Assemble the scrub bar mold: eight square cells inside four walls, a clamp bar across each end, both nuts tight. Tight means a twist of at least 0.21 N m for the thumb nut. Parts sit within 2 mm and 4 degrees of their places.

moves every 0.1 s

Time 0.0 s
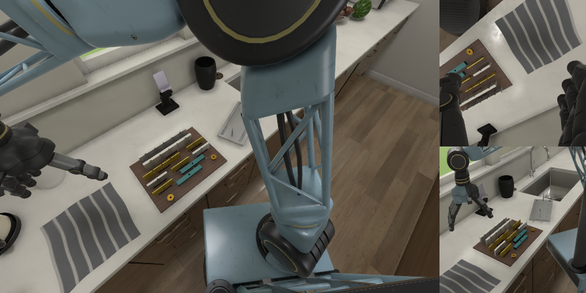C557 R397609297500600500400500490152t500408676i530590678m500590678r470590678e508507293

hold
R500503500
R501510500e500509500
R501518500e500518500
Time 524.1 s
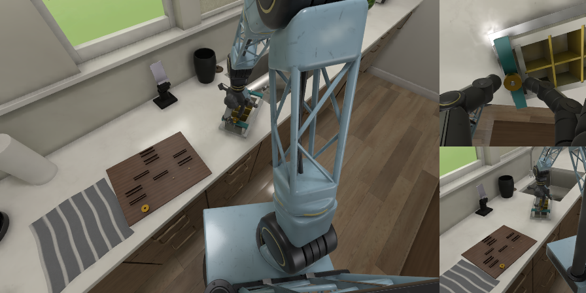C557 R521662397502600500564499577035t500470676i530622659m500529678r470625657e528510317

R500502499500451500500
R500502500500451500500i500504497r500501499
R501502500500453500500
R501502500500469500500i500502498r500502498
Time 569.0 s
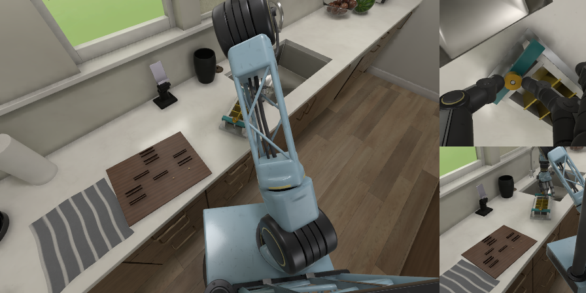C557 R548661453500600500511500401025t500475676i530600674m500523678r470606671e515542354

R498502499499541500500
R499502499500523500500
R499502500
hold
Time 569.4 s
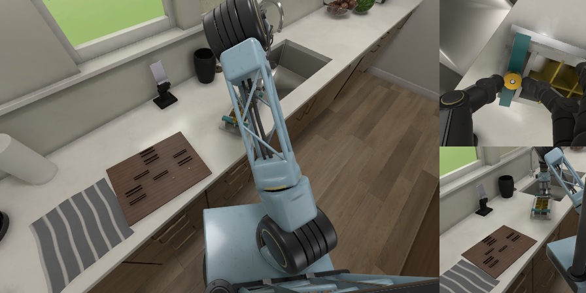C557 R548661453500600501482501402025t500475676i530600674m500523678r470606671e510544354

hold
R500501499499498500500t500504499m500493498
R500501499499495500500t500502499m500497499r500502499
R500501500500487500500t500499500m500501500r500501500
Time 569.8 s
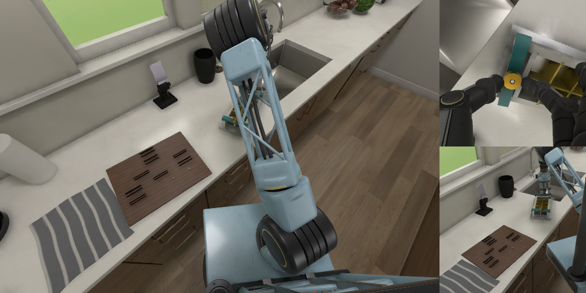C557 R548661453500600500486500401026t500474676i530600674m500523678r470607671e511545354

R500501500500478500500
R500500500500466500500t500499500m500501500
R500500500500457500500t500499500m500501500
R501500500501452500500t500497500m500503500
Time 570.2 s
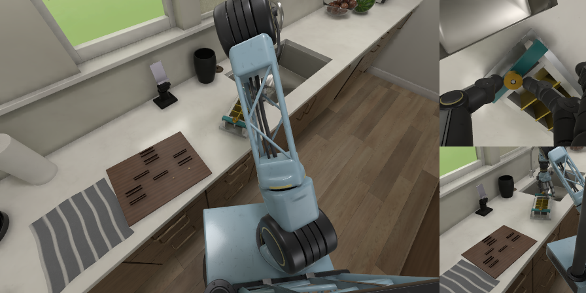C557 R548662453500600500536500407029t500473676i530600674m500525678r470606672e516542354

R501499500501451500500m500504500
R500499500500451500500t500497500
R500499500500451500500i500509495m500501500r500507495
R500499500500451500500i500515491
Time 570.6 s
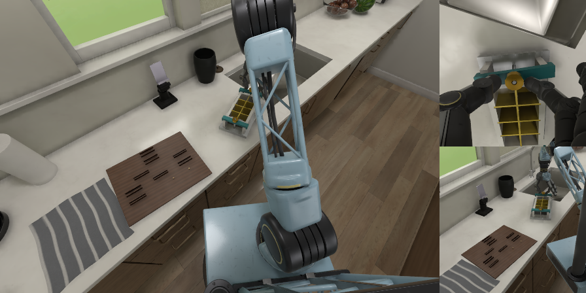C557 R548662453501600500588499452035t500470676i530604672m500528678r470607671e524539353

R501500499500451500500i500516490r500513490
R500500500500451501500i500515489r500510492
R500500500500451501500i500511492r500509493
R500499500501451500500i500508494
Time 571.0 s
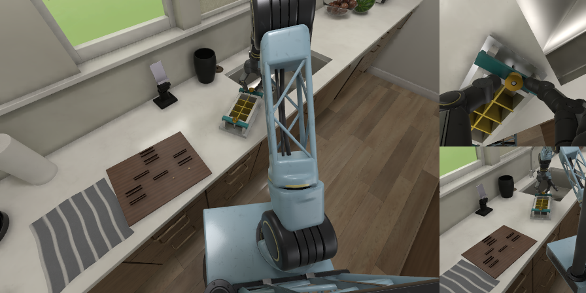C557 R548662453500600500598500520035t500470676i530622660m500528678r470613667e532536353

R500500499501451500500r500514489
R500499499500451500500
R501499500500451500500i500501499r500510491
R500499501500451500500r500504496
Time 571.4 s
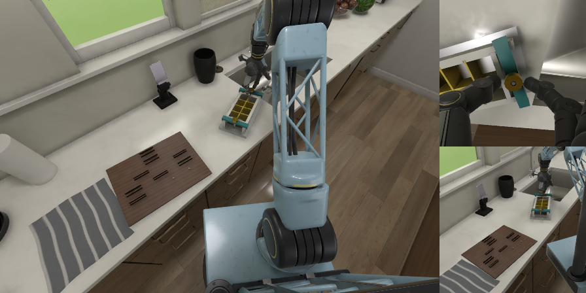C557 R547662453500600500562500578035t500470676i530623659m500528678r470623658e539535353

R500500500500451500500
R501500500500452500500r500503497
R501500500500452500500
R500499500500451500500
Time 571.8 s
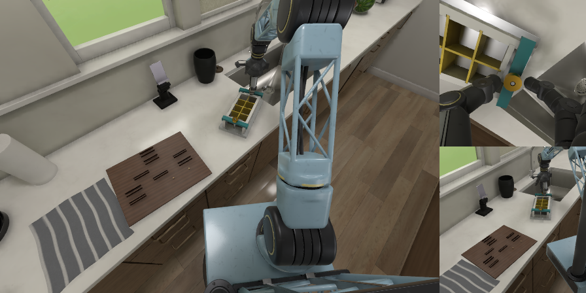C557 R548662453501600500498500600035t500470676i530623659m500528678r470622660e547535353

R500500500500451500500
R501500500500451500500r500504496
R501500499500451501500
R500499500500451501500
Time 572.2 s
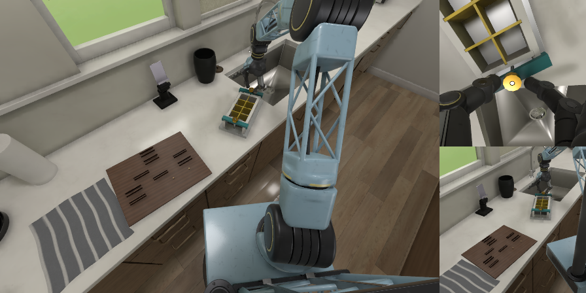C557 R548662453500600500434500575035t500470676i530623659m500528678r470622659e555535353

R500500500500452500500
R500500500501452500500
R500500499501451500500
R501499500500451500500
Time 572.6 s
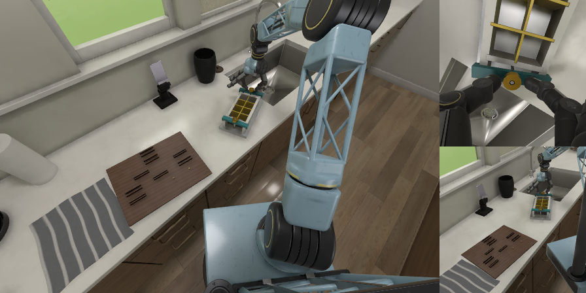C557 R548662453500600500401500516035t500470676i530623659m500528678r470622659e563536353

R500500500500451500500
R500501500500451500500
R500500500500451500500
R500499500500452500500
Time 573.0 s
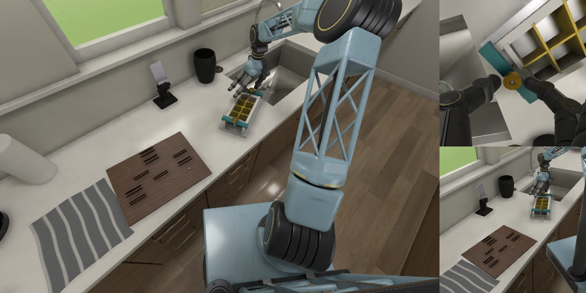C557 R547662453500600500414500449035t500470676i530623659m500528678r470622659e571538353

R500500500500452500500
R501500500501451500500
R501499500501451500500
R500500500500451500500
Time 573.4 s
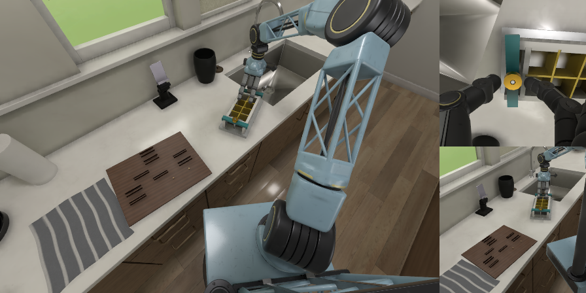C557 R548662453500600500467500406035t500470676i530623659m500528678r470622659e579541354

R500500500500451500500
R500500500500451500500
R501500499500462500500
R500500500500480500500
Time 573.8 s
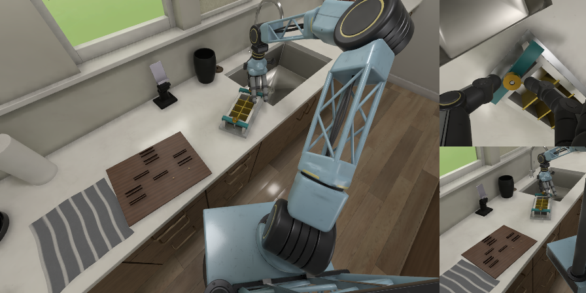C557 R548662453500600500526500403035t500470676i530623659m500528678r470622659e586546354

hold
hold
hold
R500500500500502500500t500502500m500498500r500503497
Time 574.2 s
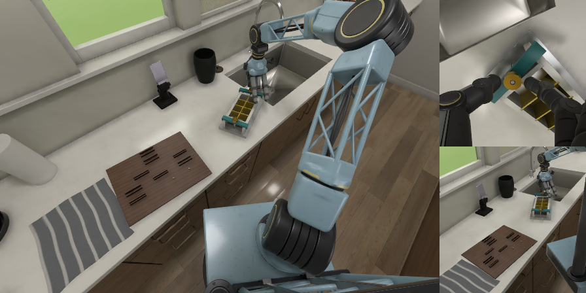C557 R548662453500600500527500404035t500470676i530623659m500528678r470622659e586546355

R500500500500503500500t500506500m500494500
R500500500500504500500
R500500500500509500500t500506500m500495500e500500500
R499500500500523500500t500501499m500498499
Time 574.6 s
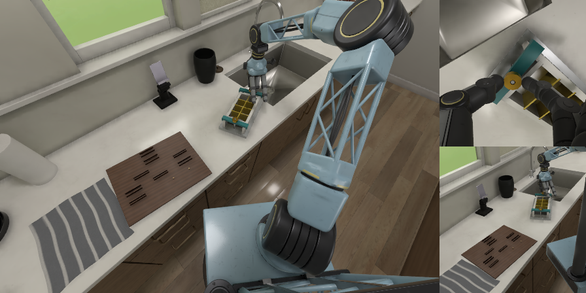C557 R548662453500600500517500401027t500474676i530623659m500524679r470621660e586546355

R499500500500538500500t500503499i500500499m500494498r500502498
R499500500500547500500t500505498i500496503m500491497r500498502
R500500500500550500500i500493506m500492498r500495504
R500500500500550500500i500494505r500494505
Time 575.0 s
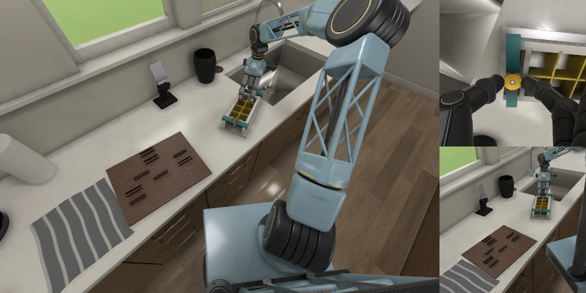C557 R547662453500600500453500412025t500475676i530615665m500523678r470617663e580542354

R500499500500550500500i500496503r500494504
R500500500500550500500i500497502r500495504
R500500500500550500500r500496503
R499500500499550500500i500498501r500495503
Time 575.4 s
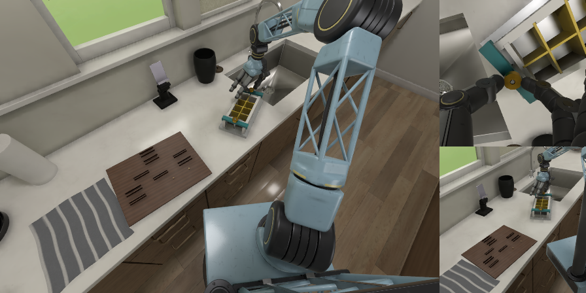C557 R548662453500600500407500463025t500475676i530612668m500523678r470612667e571538353

R499500500499550501500i500497502r500498501
R500500500500550500500i500496503
R500500499500550500500i500495503r500497502
R499500500500550500500i500498501r500495503
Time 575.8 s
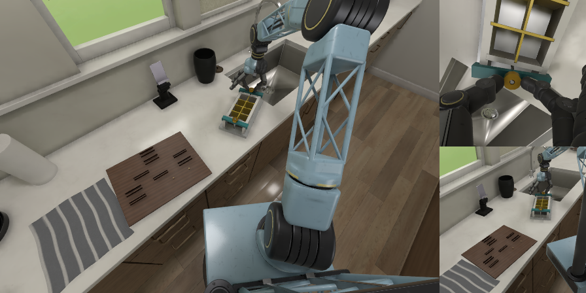C557 R548662453500600500406500533025t500474676i530607671m500522678r470609670e563536353

R499501500500550500500i500501499
R499500499499550500500i500499500
R499500499499550500500i500497501r500498501
R499501500500550501500
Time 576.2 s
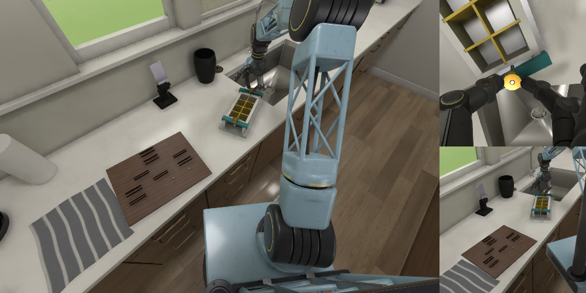C557 R548662453500600500450500587025t500474676i530605671m500522678r470604672e555535353

R499501499500550500500i500495502r500498501
R499500499500550500500
R498501500500550500500i500497502r500498501
R498501500500550500500
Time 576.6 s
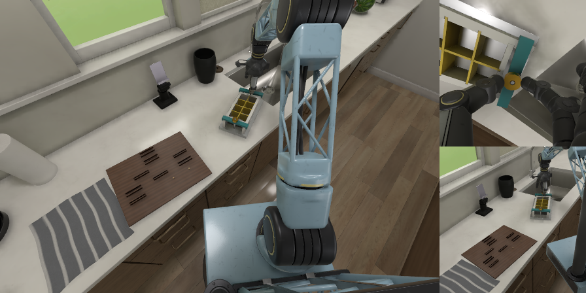C557 R548662453500600500519500598025t500475676i530601673m500523678r470603673e547534353

R498501500499550500500
R498501500499550500500r500498501
R499501500500550500500
R499501499500550500500
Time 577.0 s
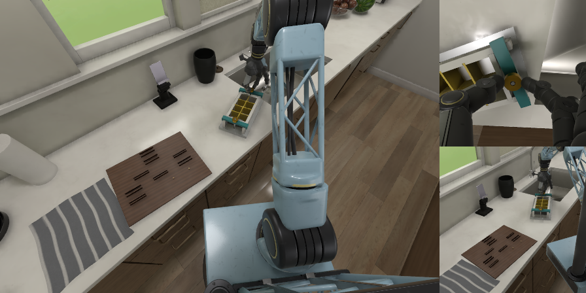C557 R548662453500600500579500562025t500475676i530600674m500523678r470601674e539535353

R499501499500550500500
R499501499500550500500
R499501499499550500500
R499502499499550500500
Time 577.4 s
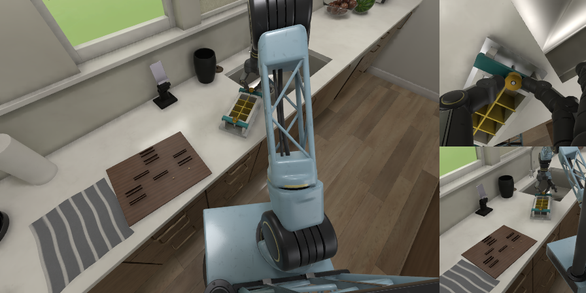C557 R548661453500600500600500496025t500476675i530600674m500524679r470601674e530537353

R499502499499550500500t500503499m500491497r500499500
R499501499500550500500
R498502499500550500500
R498502499499550500500
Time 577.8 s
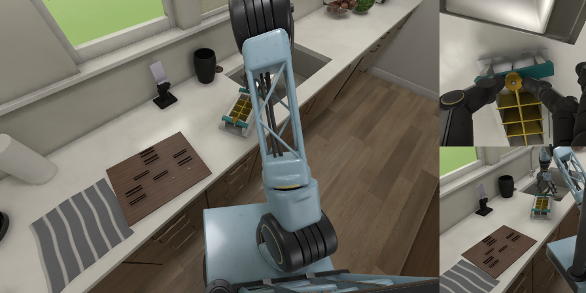C557 R548661453500600500573500431025t500476675i530600674m500524678r470600674e522539354

R498502499499550500500
R498502499499549500500
R498502499500549500500
R499502500500548500500
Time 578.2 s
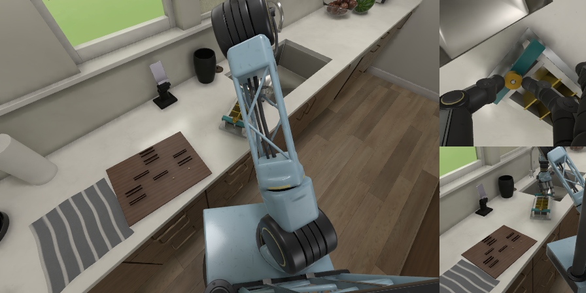C557 R548661453500600500511500401025t500476675i530600674m500524678r470600674e514543354

R499502500499541500500
R499502500499524500500
hold
hold
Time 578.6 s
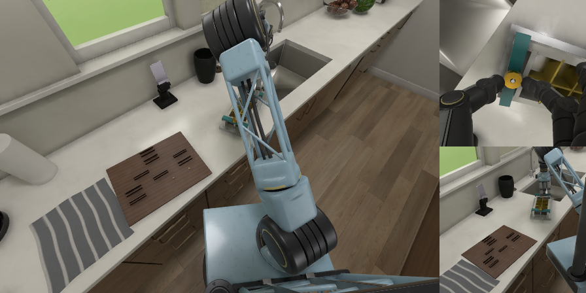C557 R548661453500600500481500402024t500475675i530600674m500523678r470600674e510545355

hold
R500501499500497500500m500493498
R500501499500494500500t500501500m500497499
R500501500500487500500t500499500m500501500
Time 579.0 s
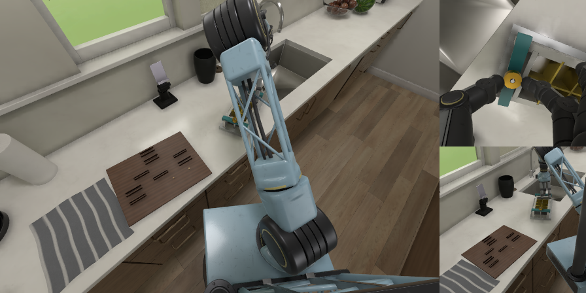C557 R547662453500600500487500401025t500475676i530600674m500523678r470600674e510545354

R500501500500479500500
R501500500500466500500t500499500m500501500
R501500500500456500500t500499500m500501500
R501500500500451500500t500497500m500502500
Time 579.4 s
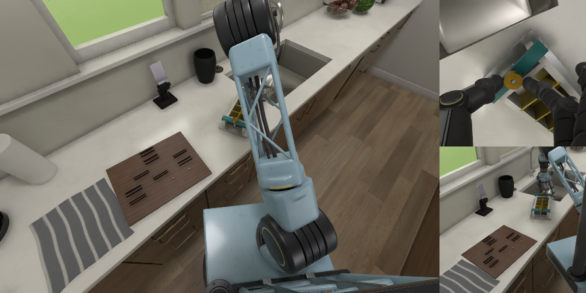C557 R548662453500600500537500407029t500473676i530600674m500526678r470600674e515542354

R500499500500450500500m500503500
R500499500500450500500
R500499500501451500500i500507496r500507496
R500499500501451501500t500499500i500515491r500514491
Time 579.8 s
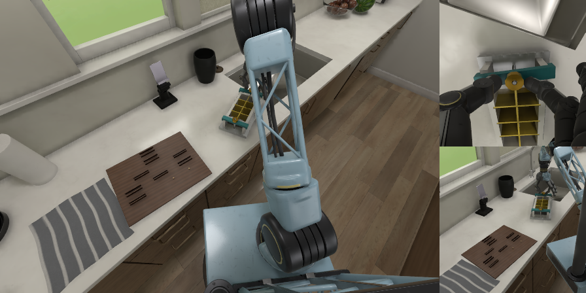C557 R548662453501600500588500453034t500471676i530603672m500528678r470603672e523539353

R500499499500450501500i500516490r500517489
R501500500500450500500i500515489r500516489
R500500500500451500500i500510492r500512492
R500499500500451500500i500507494
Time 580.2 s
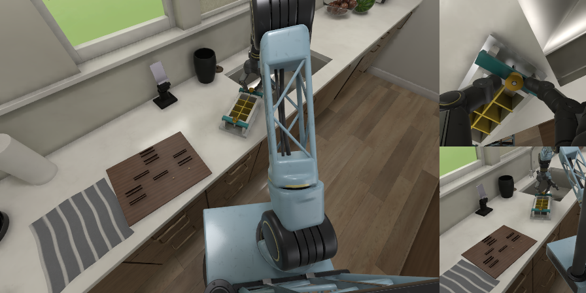C557 R548662453500600500598500522034t500471676i530621660m500528678r470622659e532536353

R500499500500450500500i500504496r500504497
R501500500501450500500
R500500499501451500500i500502498r500501499
R500500499500451500500
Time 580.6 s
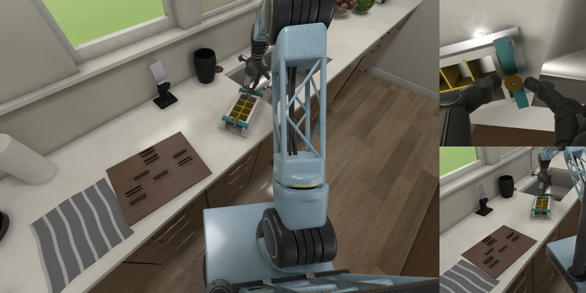C557 R547662453501600500560499580034t500471676i530624657m500528678r470624658e539535353

R500499500500450500500
R501500501500450500500r500502498
R501499500500451500500
R500500500500451500500
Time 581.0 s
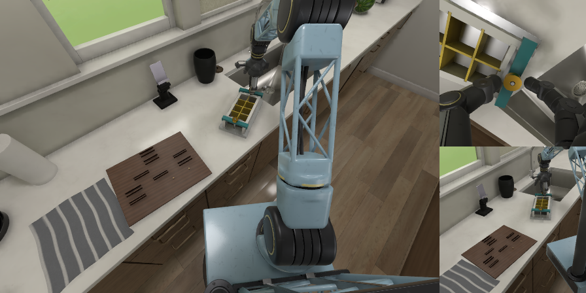C557 R548662453501600500494500600034t500471676i530624657m500528678r470623659e547535353

R500500500500451500500
R501500500500451500500
R501499500500451500500
R500499500500450501500
